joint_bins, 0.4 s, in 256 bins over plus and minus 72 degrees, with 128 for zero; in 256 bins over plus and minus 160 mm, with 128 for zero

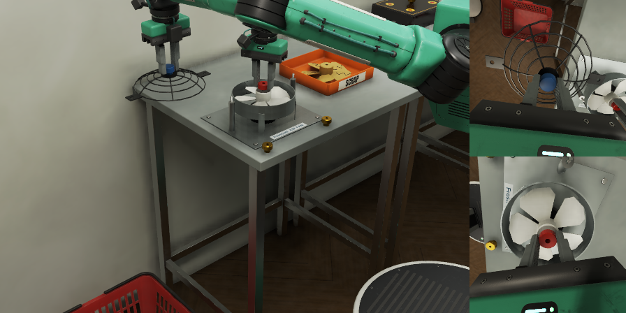R joints 109 -12 -112 69 -63 74 153, 560 194 106, 0 0 -100, 98 19 0, 28. L joints -59 139 50 70 119 -82 6, 701 401 187, -1 0 -100, -22 -97 1, 27. Torso joints 590. Base. Camera -287 1439 789, 52 -68 -52, -80 -60 0

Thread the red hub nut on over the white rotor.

129 128 127 129 129 126 141 101 128 128 128 128 128 128 128 0 128 128 128 128
